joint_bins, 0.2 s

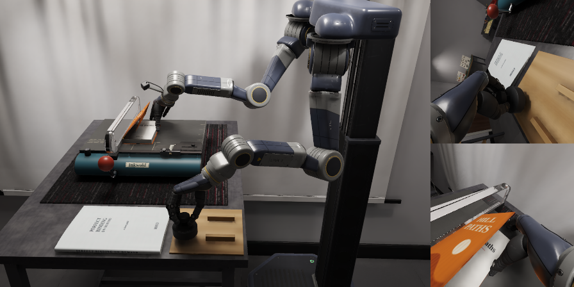R joints -35 50 32 54 -60 -78 88, 647 -121 113, 27 7 -96, 31 -95 1, 96, tips 12 -12 123, 21 105 124, 4 106 125, -13 107 122, -28 104 102. L joints 80 18 -50 94 27 -61 -52, 472 454 71, 16 37 -91, -96 27 -5, 18, tips 15 -30 124, 21 -62 125, 4 -63 126, -12 -57 122, -28 -59 110. Torso joints 731. Base. Camera 366 1278 690, 2 -90 -43, -100 -3 0

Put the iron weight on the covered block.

126 125 129 134 129 126 126 233 128 128 128 128 128 128 128 128 128 128 128 128 128 128 128 127 129 129 131 128 125 130 7 128 128 128 128 128 128 128 128 128 128 128 128 128 128 128 128 128 128 128
